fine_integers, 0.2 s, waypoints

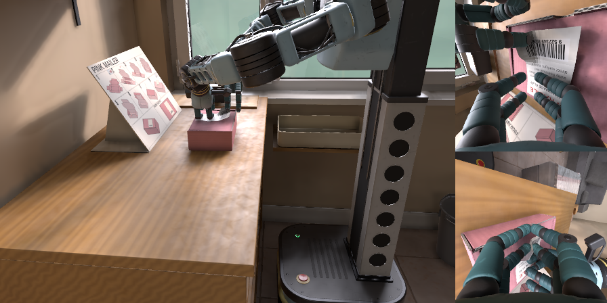R 390 -34 833, -4 74 -67, -4 67 75, 0, tips 19 -7 130, 19 7 130, -19 7 131, -19 -8 131. L 478 -19 825, 1 -67 -74, -1 74 -67, 11, tips 19 12 130, 19 -15 131, -19 -15 131, -19 13 130. Base. Camera 284 1083 1181, 10 -90 -41, -99 -10 -3
38999,-3409,83297,815,-28442,-12723,0,1857,-672,13011,1857,663,13013,-1857,673,13059,-1857,-761,13119,47766,-1852,82547,-189,29243,-11323,1085,1892,1209,13008,1857,-1496,13077,-1857,-1478,13067,-1857,1250,13026,0,0,0

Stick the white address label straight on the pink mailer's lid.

38997,-3433,83316,819,-28435,-12727,0,1857,-519,12943,1857,346,12876,-1857,244,12888,-1857,-331,12946,47783,-1912,82065,-202,29261,-11291,1468,1857,1534,13098,1857,-1523,13086,-1857,-1512,13078,-1857,1455,13112,0,4,0
